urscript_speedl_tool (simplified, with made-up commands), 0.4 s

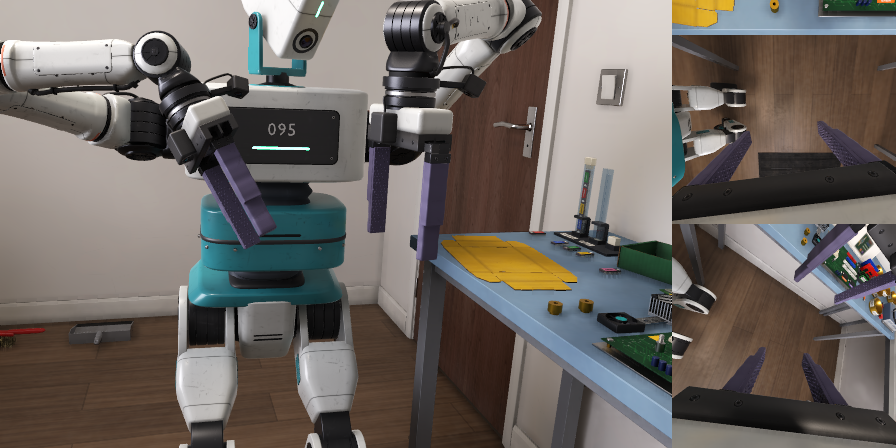R -96 195 736, 52 82 -25, 36 -47 -81, 68. L 92 193 736, 0 100 0, 40 0 -92, 122. Base. Camera 328, 1 24 97, 100 -5 0

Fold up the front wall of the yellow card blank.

right: speedl(in_tool([-0.001, 0.000, -0.001, 0.00, 0.00, 0.00]), a=5)
right: rq_move(120)
left: speedl(in_tool([0.001, 0.001, 0.001, 0.00, 0.00, 0.00]), a=5)
left: rq_move(12)
set_base([-0.007, -0.001, 0.222])
